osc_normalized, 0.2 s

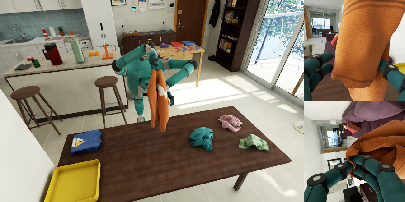R 695 -20 588, 95 -2 -31, -31 0 -95, 0, tips 0 -10 146, 12 4 147, -12 4 146. L 681 29 334, 95 -31 0, -31 -95 0, 79, tips 0 51 146, 12 -45 147, -12 -46 147. Base. Camera 1512 -203 959, -81 14 -58, 20 98 -5

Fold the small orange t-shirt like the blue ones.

[0.000, 0.000, 0.000, 0.000, 0.000, 0.000, 1.00, 0.000, 0.000, 0.000, 0.000, 0.000, 0.000, 0.000, 0.000, 0.000, 0.000, 0.000, 0.000, 0.000, 0.000, 0.000, -0.13, 0.000, -0.013, 0.000, 0.000, 0.018, 0.000, 0.000, 0.018, 0.000, 0.000, 0.000, 0.000]
